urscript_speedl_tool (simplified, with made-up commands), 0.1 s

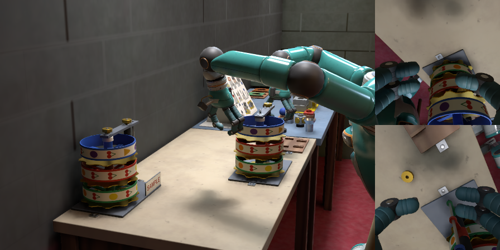R 346 456 1874, 0 100 0, 65 0 -76, 41, tips 0 -30 129, 12 28 131, -12 28 131. L 118 393 1478, 21 97 16, -58 -1 81, 41, tips 0 29 130, 12 -28 131, -12 -28 131. Base. Camera 597, 0 24 97, 100 1 0

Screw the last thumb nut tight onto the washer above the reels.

right: speedl(in_tool([0.006, -0.124, 0.194, -0.01, 0.01, -0.25]), a=5)
right: rq_move(173)
right: set_thumb([0.000, 0.000, 0.000])
right: set_index([0.000, 0.000, 0.000])
right: set_middle([0.000, 0.000, 0.000])
left: speedl(in_tool([0.000, 0.000, 0.000, 0.00, 0.00, 0.00]), a=5)
left: rq_move(173)
left: set_thumb([0.000, 0.000, 0.000])
left: set_index([0.000, 0.000, 0.000])
left: set_middle([0.000, 0.000, 0.000])
set_base([0.000, 0.000, 0.00])
